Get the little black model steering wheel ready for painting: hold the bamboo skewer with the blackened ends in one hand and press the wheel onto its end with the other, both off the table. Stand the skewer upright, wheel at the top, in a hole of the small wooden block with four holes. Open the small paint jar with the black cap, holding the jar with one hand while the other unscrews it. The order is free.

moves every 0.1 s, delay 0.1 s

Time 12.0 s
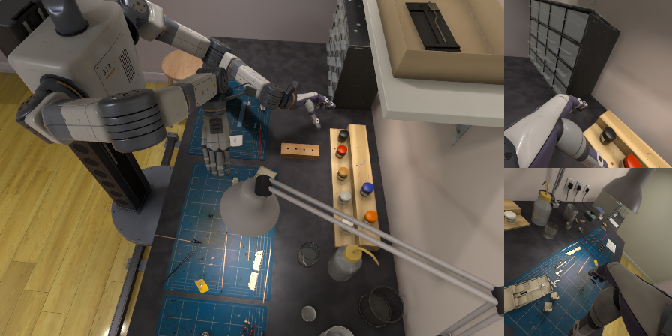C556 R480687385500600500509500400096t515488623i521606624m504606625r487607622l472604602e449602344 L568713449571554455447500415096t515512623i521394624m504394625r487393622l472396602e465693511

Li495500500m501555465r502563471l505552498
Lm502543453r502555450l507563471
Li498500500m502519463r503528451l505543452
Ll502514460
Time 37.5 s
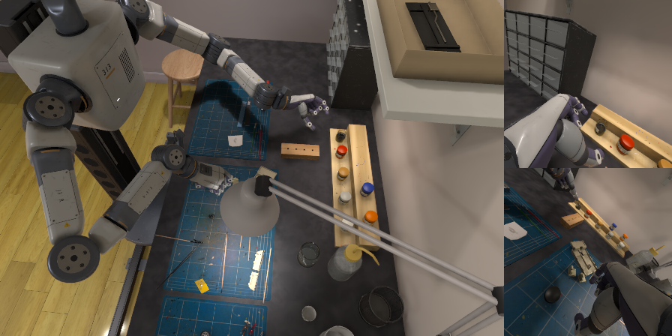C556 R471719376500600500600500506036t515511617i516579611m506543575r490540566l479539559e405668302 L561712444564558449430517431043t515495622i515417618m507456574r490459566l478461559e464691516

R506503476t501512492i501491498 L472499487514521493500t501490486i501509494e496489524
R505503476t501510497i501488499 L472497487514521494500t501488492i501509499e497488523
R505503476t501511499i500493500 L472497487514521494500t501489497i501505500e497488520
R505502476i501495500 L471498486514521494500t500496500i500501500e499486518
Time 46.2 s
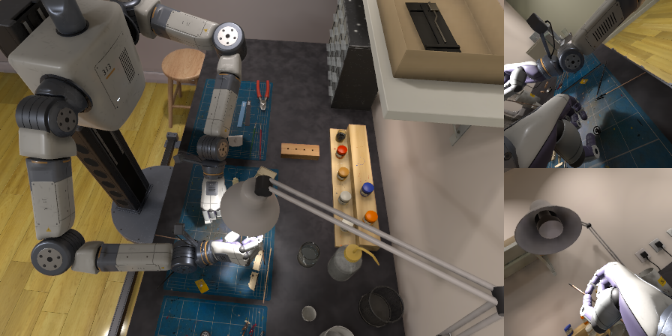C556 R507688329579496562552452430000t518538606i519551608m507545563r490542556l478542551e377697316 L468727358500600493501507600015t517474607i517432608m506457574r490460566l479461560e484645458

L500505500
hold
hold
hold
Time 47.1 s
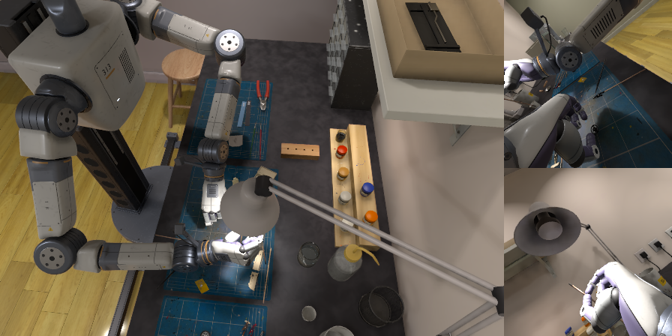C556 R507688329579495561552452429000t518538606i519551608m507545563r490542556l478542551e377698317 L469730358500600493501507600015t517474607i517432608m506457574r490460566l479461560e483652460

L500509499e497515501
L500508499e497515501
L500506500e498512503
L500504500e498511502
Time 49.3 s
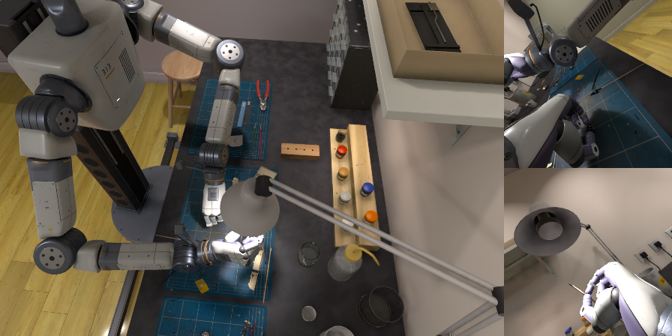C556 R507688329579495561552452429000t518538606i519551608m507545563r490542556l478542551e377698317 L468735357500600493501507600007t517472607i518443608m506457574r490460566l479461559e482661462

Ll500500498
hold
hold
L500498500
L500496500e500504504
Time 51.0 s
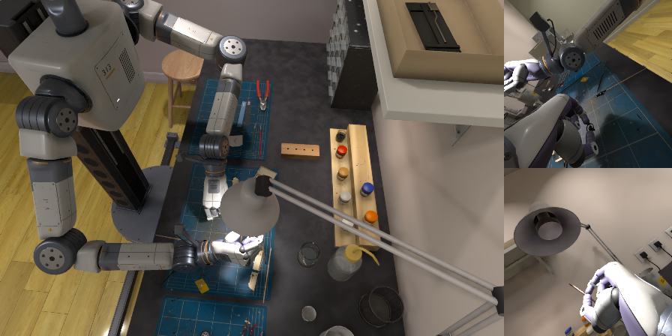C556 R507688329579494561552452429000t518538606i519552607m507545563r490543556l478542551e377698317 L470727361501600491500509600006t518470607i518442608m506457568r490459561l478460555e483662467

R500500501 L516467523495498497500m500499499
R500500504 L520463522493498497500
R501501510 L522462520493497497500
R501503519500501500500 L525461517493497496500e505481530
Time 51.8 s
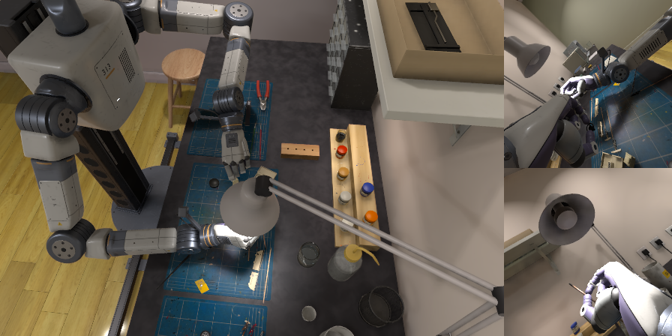C556 R508690343581494559549452427000t518538606i519552607m507545563r490543556l478542551e377706327 L489696376513595472494529595006t518470607i518442608m506456567r490458560l478460555e488649493

R501506547500503498500 L527461512492497495500
R501506546500502498500 L523467511493498496500
R501506545501502499500 L520472509494498497500
R501504539501502499500 L514480506496498498500
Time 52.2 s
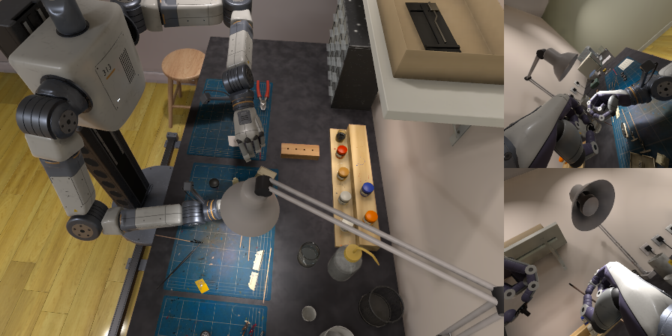C556 R508693362583492556545451425000t518538606i519552607m507545563r490543556l478542551e377718347 L499680380520590462493540592006t518470607i518442608m506456567r490458560l478460555e488643502

R500499533 L509488504497499499500
R499496523500501500500
R498495515
R498494508 L500500500
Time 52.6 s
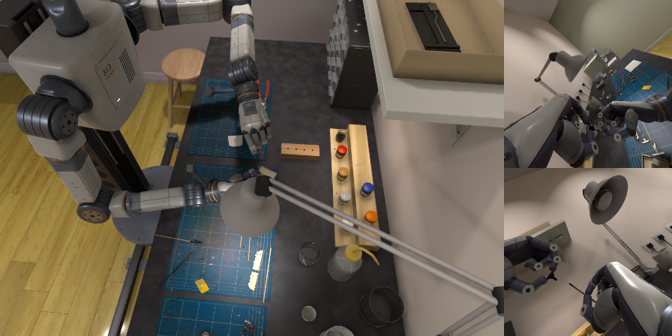C556 R508692375584491553543452424000t518538606i519552607m507545563r490543556l478542551e378722362 L503676382522589459493543590006t518470607i518442608m506456567r490458560l478460555e487641505

R499495504
hold
hold
hold
R499499500500497501500 L500500500501503499500
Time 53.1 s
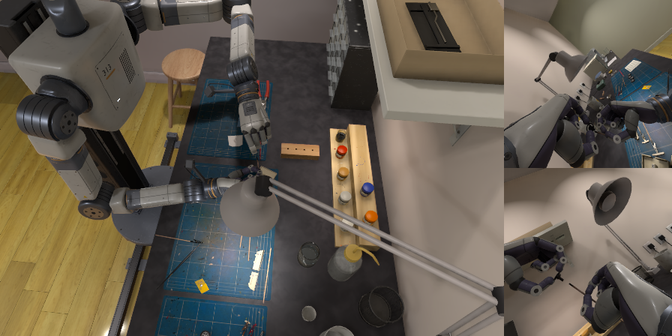C556 R507691376584491553543452424000t518538606i519552607m507545563r490543556l478542551e377723366 L503676382522589459493543590006t518470607i518442608m506456567r490458560l478460555e487641505

R499499500499494502500 L500500500501506499500
R499499499499490504500e500496484 L500500499501509498500e500483498
R499499499499488505500e502486455 L500501499501510498500
R499499499499486506500 L501500500502511498500
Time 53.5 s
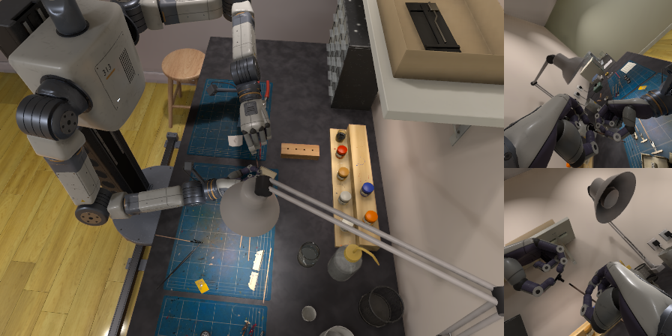C556 R507690377580493560550452428000t518538606i519552607m507545563r490543556l478542551e377721360 L503676382520589459500542591006t518470607i518442608m506456567r490458560l478460555e487637505

R499500499498485506500 L501500499502511498500
R499500500498486506500 L500500498502512498500
R499499501498487505500 L500500500502512498500
R499498501498487505500 L500500501502512498500
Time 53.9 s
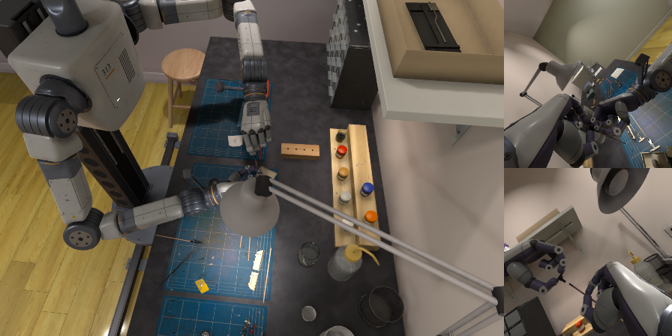C556 R506690377567501574567455440000t518538606i519552607m507545563r490543556l478542551e380712336 L503676381516589458516539591006t518470607i518442608m506456567r490458560l478460555e488638504

R499498500498487505500 L500500500502511498500t498497498i501506498l501500499
R499499499499489504500 L500500499501510498500
R499500499499492503500 L500499499501507498500
R500500500499496502500
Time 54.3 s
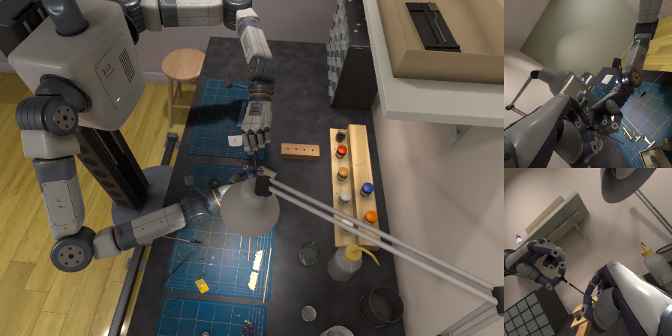C556 R505690378553506585579459454000t518538606i519552607m507545563r490543556l478542551e386698317 L503676381512590458532536588006t517469607i518442609m506456567r490458560l479460554e488644501

L500499500500501500500
hold
L500501500
hold
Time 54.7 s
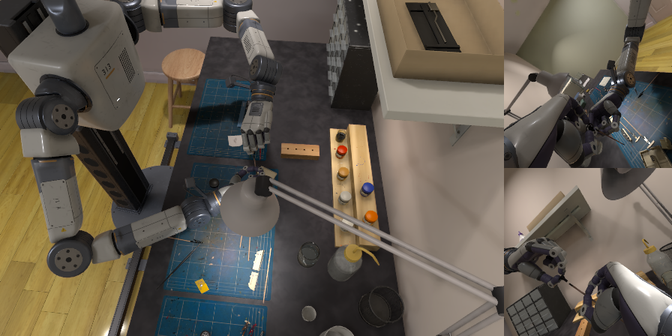C556 R505690378549508587581460457000t518538606i519552607m507545563r490543556l478542551e387694314 L503676381511590458535536587005t517469607i518442609m506456567r491458560l479460554e488645500

hold
hold
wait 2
R500499501500501500500
R501497501
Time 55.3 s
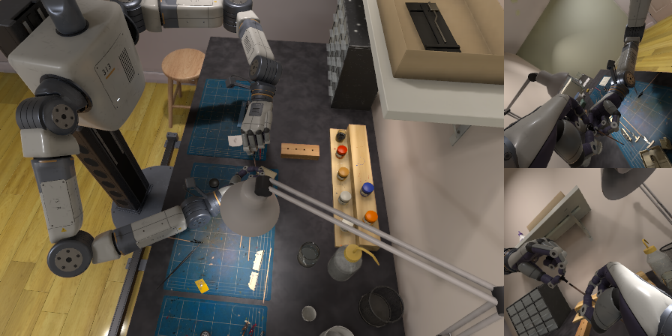C556 R505690378549508587581460457000t518538606i519552607m507545563r490543556l478542551e388694314 L503676381511590458535536587005t517469607i518442609m506456567r491458560l479460554e488645500

R501498501501501499500
hold
hold
hold
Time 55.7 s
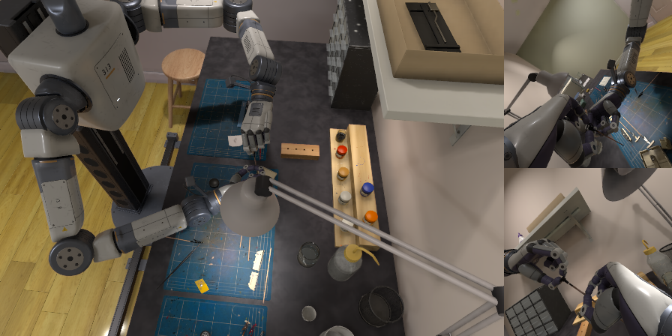C556 R505689378551507586580459456000t518538606i519552607m507545563r490543556l478542551e387696316 L503676381511590458535536587005t517469607i518442609m506456567r491458560l479460554e488645500

R499500500500501500500
hold
R500500501500501500500
hold
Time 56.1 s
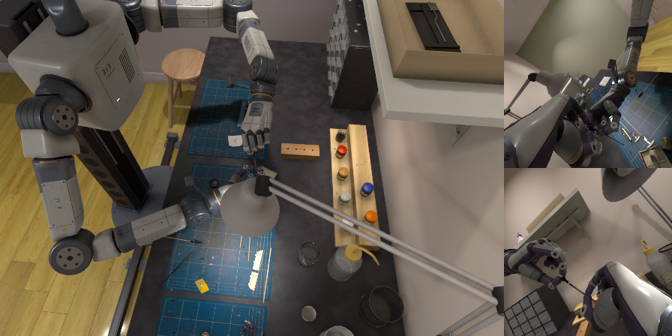C556 R505689378552507585580459455000t518538606i519552607m507545563r490543556l478542551e386697316 L503676381512590458535536587005t517469607i518442609m506456567r491458560l479460554e488645500

hold
hold
R500500500500501500500
R500499500500502499500
hold
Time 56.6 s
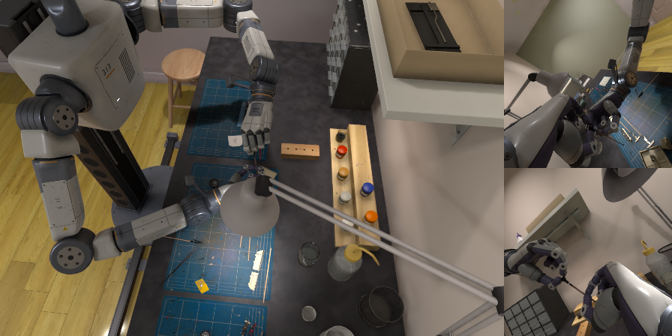C556 R505689378552507585579459455000t518538606i519552607m507545563r490543556l478542551e386698318 L503676381511590458535536587005t517469607i518442609m506456567r491458560l479460554e488645500

R500500500
Lt500498498i501507496
hold
hold
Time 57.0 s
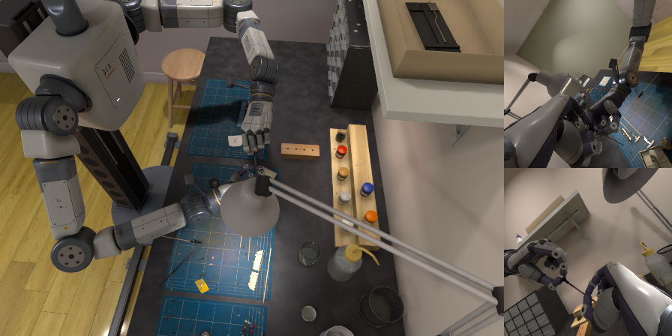C556 R505689378553506584578458454000t518538606i519552607m507545563r490543556l478542551e386699319 L503676381511590458535536587005t517469607i518442609m506456567r491458560l479460554e488645500

hold
R500500500500501500500
hold
hold
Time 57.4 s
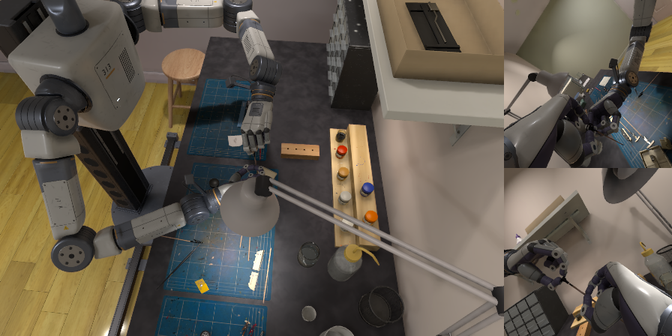C556 R505689378554506584578459453000t518538606i519552607m507545563r490543556l478542551e385699319 L503676381511590458535536587005t517469607i518442609m506456567r491458560l479460554e488645500

hold
R500498501501502499500
R500497501501503499500
hold
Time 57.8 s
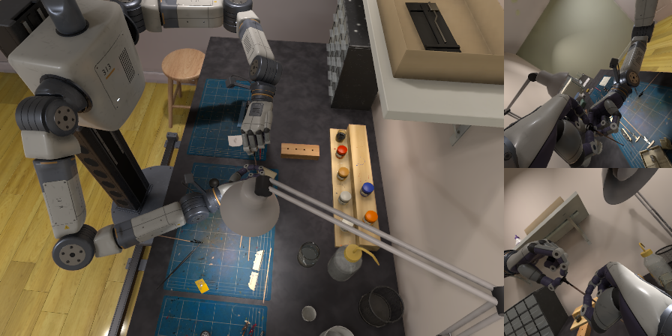C556 R505689378556505583577459451000t518538606i519552607m507545563r490543556l478542551e385701321 L503676381511590458535536587005t517469607i518442609m506456567r491458560l479460554e488645500

R499498501 L501501501
hold
hold
R501502499500499500500
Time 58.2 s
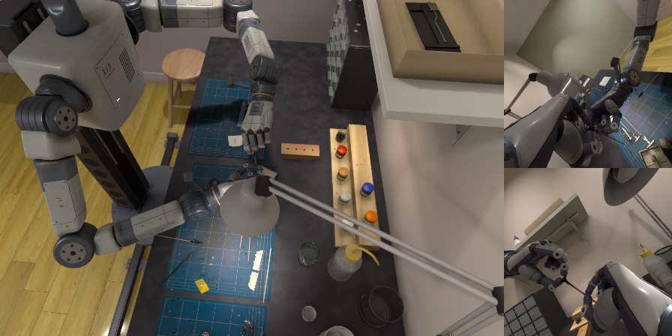C556 R505689378556505582576458450000t517538607i519552607m507545563r490543556l478542551e384703323 L503676381511590458535536587006t517469607i518442609m506456567r491458560l479460554e488645500

R501505498500498500500
R501505497499498501500 L500501499
hold
hold
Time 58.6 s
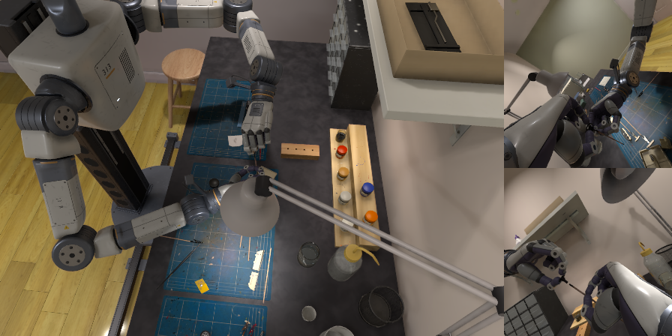C556 R506690378555506584578458452000t517538607i519551607m507545563r490543556l478542551e385700320 L503676381511590458535536587006t517469607i518442609m506456567r491458560l479460554e488645500

hold
R500500501500503499500 L500499500500497500500
R500501501501506497500 L500500500500494501500e500492504
R499501501502508496500 L499500501499492503500
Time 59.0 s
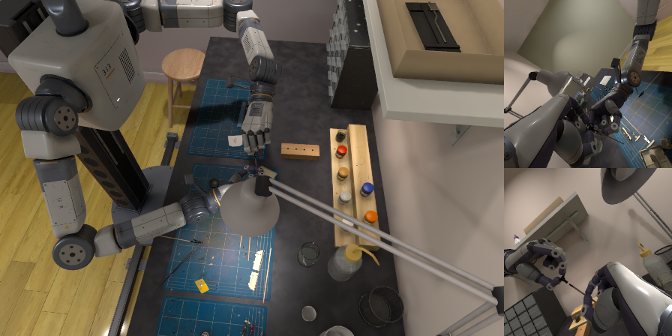C556 R506690378557505582576458450000t517538607i519551607m507545563r490543556l478542551e385701321 L503676381513590459532536588006t517469607i518442609m506456567r491458560l479460554e488645500

R499501501502510496500 L500500501498490504500e500486506
R499501501502512496500 L500500500498489503500
R499501500501512496500 L500499500499489503500
R499500500501512495500 L500500501499489504500
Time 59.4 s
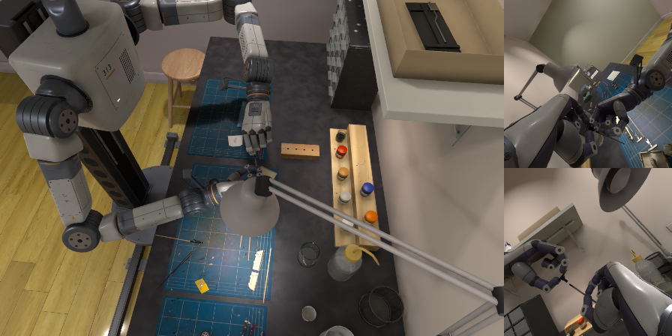C556 R506690378569500573565455439000t517538607i519551607m507545563r490543556l478542551e380713337 L503676381514590458517539590006t517469607i518442609m506456567r491458560l479460554e488639503

R500501501502512495500 L501500500499489504500
R500502501502512496500 L501501500499489504500
R500501500502511496500 L500500500499489503500
R499501500501509497500 L499500500499491503500
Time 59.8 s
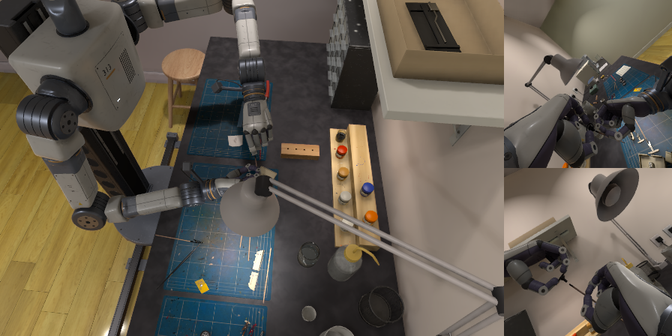C556 R506690377580494560551453428000t517538607i519551607m507545563r490543556l478542551e377721356 L503676381516590460501541591006t517469607i518442609m506456567r491458560l479460554e487631503

R499500501501507497500 L499499500499494502500
L501501500500496501500
L501500500
hold
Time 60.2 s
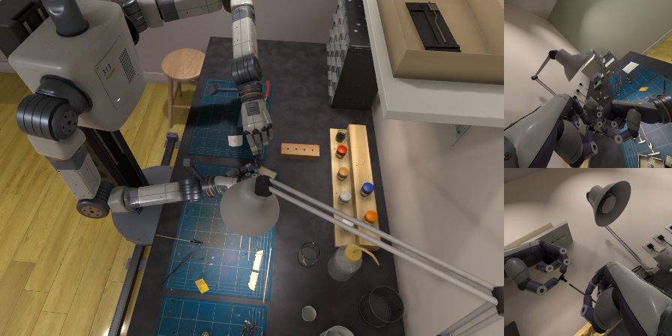C556 R506690377584490553543452423000t517538607i519551607m507545563r490543556l478542551e376723367 L503676382517590460492542591006t517469607i518442609m506456567r491458560l479460554e487630504

hold
hold
hold
R500497501500499501500
R500495501
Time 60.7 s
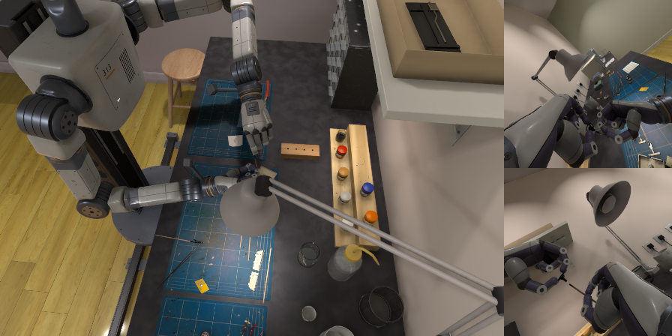C556 R506690377584490553543452424000t517538607i519551607m507545563r490543556l478542551e376723366 L503676381517590460492541591006t517469607i518442609m506456567r491458560l479460554e487630504

R499496500500499500500
hold
R500500500
hold
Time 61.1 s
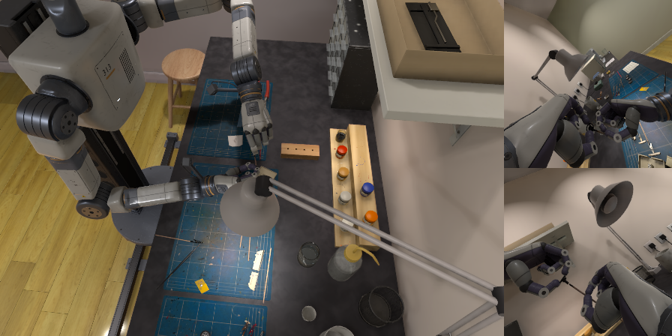C556 R506689377583491555544452424000t517538607i519551607m507545563r490543556l478542551e376723366 L503676382517590460492541591006t517469607i518442609m506456567r491458560l479460554e487630504

hold
R500500500500499501500
hold
R501500500500499500500
hold
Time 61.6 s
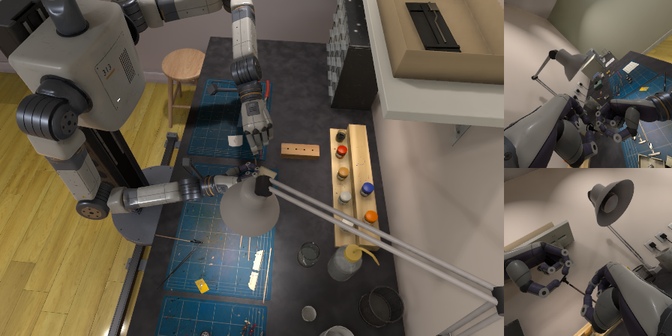C556 R506689377583491555545453425000t517538607i519551607m507545563r490543556l478542551e376722365 L503676381517590460492541591006t517469607i518442609m506456567r491458560l479460554e487630504

R500500500
hold
hold
Rt502506497i501494497
R500499500
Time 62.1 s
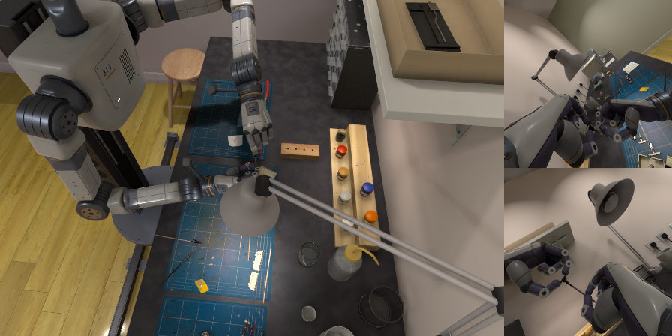C556 R506689378583491556546453425000t517538607i519551607m507545563r490543556l478542551e376722365 L503676381517590460492541591006t517469607i518442609m506456567r491458560l479460554e487630504

R500498501500502500500
R499497501500503499500
hold
hold
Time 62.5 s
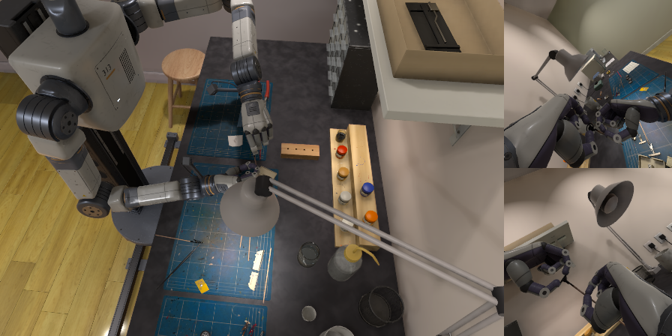C556 R506688378584491554544453424000t518538607i519551607m507545563r490543556l478542551e376723368 L503676381517590460492542591006t517469607i518442609m506456567r491458560l479460554e487630504

hold
R501502499500498501500
R502505499500497501500 L500502500
R501505499
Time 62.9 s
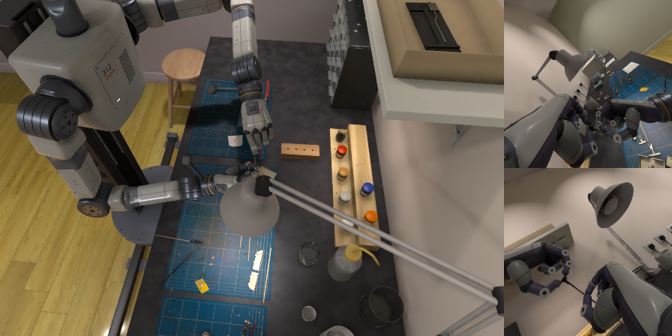C556 R506688378583491554544452424000t518538607i519551607m507545563r490543556l478542551e376723367 L503676382517590460492542591006t517469607i518442609m506456567r491458560l479460554e487630504

hold
hold
hold
R501499500499499501500
R501499501
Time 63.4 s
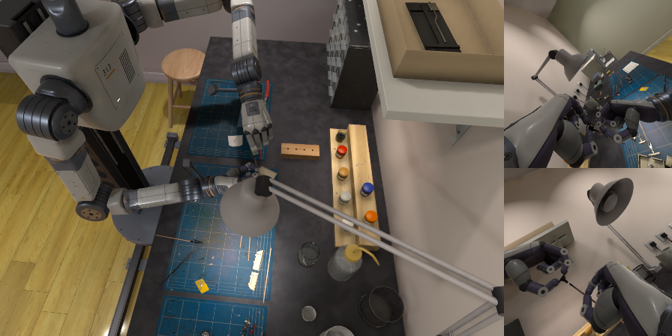C556 R506689377582491556546453425000t518538607i519551607m507545563r490543556l478542551e376722364 L503676382517590460492541591006t517470607i518442609m506456567r491458560l479460554e487630504

R501499501500499500500
R500500501
hold
hold
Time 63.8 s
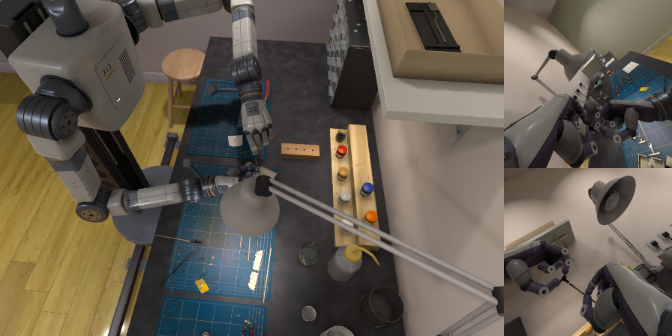C556 R506689378582492557547453426000t518538607i519551607m507545563r490543556l478542551e376722363 L503676381517590460492541591006t517470607i518442609m506456567r491458560l479460554e487630504

R500500500500499501500
hold
R500500499499499500500
hold
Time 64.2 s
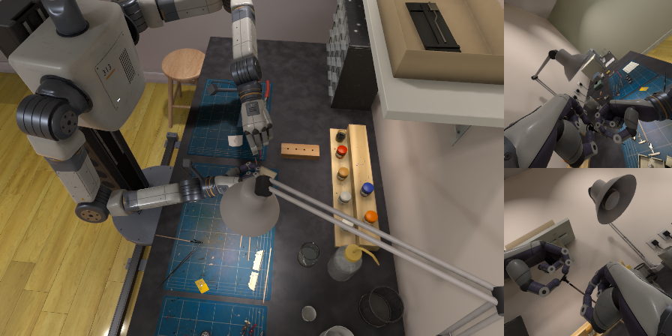C556 R506689378581492558548453426000t518538607i519551607m507545563r490543556l478542551e376722363 L503676381517590460492541591006t517470607i518442609m506456567r491458560l479460554e487630504

R500500500
hold
hold
hold
R500500500500499501500
